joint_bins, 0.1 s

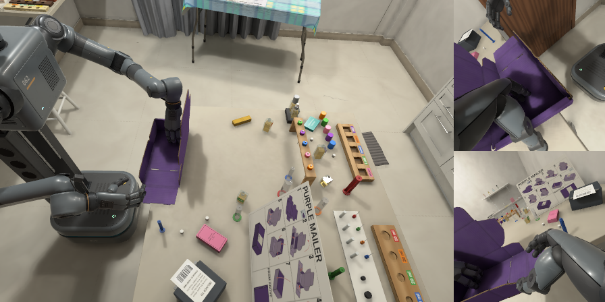R joints -37 39 7 136 62 -33 53, 439 -273 93, 35 83 -43, 89 -43 -11, 55, tips 16 11 124, 27 82 124, 6 83 125, -16 83 121. L joints 41 27 -42 95 59 -90 -37, 540 50 35, 3 33 -94, 2 94 33, 93, tips 17 9 123, 29 -102 125, 6 -99 125, -18 -102 121. Torso joints 653. Base. Camera 718 -746 941, 6 60 -80, 100 -2 6

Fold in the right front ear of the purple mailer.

127 124 120 123 133 142 115 147 128 128 128 128 128 128 128 128 128 128 128 128 128 128 128 127 128 129 128 255 128 128 128 128 128 128 128 127 127 128 128 128 128 128 128 128
